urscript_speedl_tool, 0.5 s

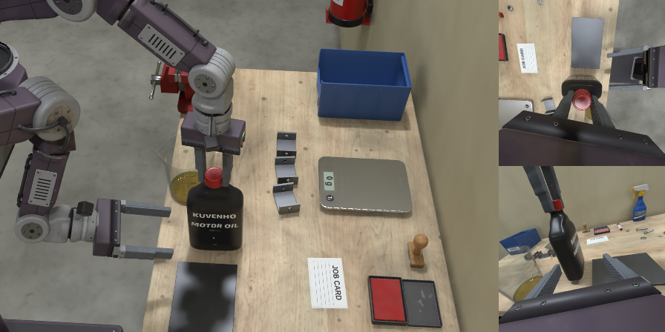R -146 1037 776, 95 28 13, 13 2 -99, 95. L -45 915 825, 0 100 0, -97 0 23, 38. Camera 1145, 2 73 68, 100 -3 0

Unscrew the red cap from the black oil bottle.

speedl(in_tool([0.000, 0.000, 0.000, 0.00, 0.00, 0.00]), a=5) # right
rq_move(35) # right
speedl(in_tool([0.007, -0.015, 0.022, -0.01, 0.00, -0.19]), a=5) # left
rq_move(189) # left
